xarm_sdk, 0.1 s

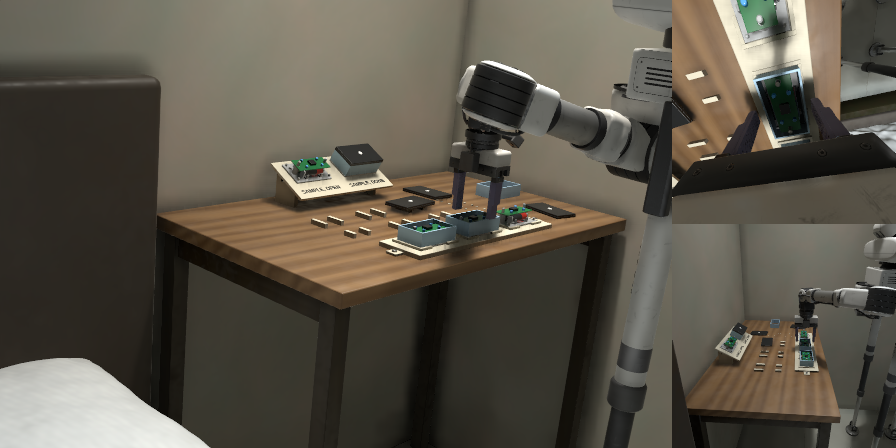R 535 55 58, -1 0 -100, -100 1 1, 72. Base. Camera -472 1489 480, 67 -70 -27, -70 -71 9
arm.set_servo_cartesian([535.0, 55.2, 57.9, 179.5, 0.2, -90.4])
arm.set_gripper_position(558)
base.move(0.0, 0.0, 0.0)

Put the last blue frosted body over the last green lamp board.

arm.set_servo_cartesian([554.0, 19.2, 76.5, 179.4, 0.2, -90.4])
